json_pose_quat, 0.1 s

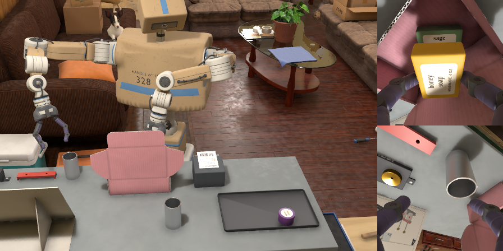R 500 -318 163, 31 31 -90, -71 70 0, 75, tips 0 -46 146, 0 46 147. L 471 56 122, 34 -17 -93, 44 90 0, 48, tips 0 32 145, 0 -33 146. Base. Camera 1852 490 1142, -84 -17 -52, -20 98 0
{"right": {"position": [0.500, -0.318, 0.163], "rotation": [0.206, -0.375, 0.900, 0.086], "gripper": 0.075, "thumb": [0.000, -0.046, 0.146], "index": [0.000, 0.046, 0.147]}, "left": {"position": [0.471, 0.056, 0.122], "rotation": [0.187, 0.223, 0.956, -0.044], "gripper": 0.048, "thumb": [0.000, 0.032, 0.145], "index": [0.000, -0.033, 0.146]}, "base": [0.000, 0.000, 0.000]}

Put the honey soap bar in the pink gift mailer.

{"right": {"rotation": [0.206, -0.375, 0.900, 0.085]}, "left": {"position": [0.473, 0.054, 0.091], "gripper": 0.033, "thumb": [0.000, 0.008, 0.138], "index": [0.000, 0.004, 0.133]}}
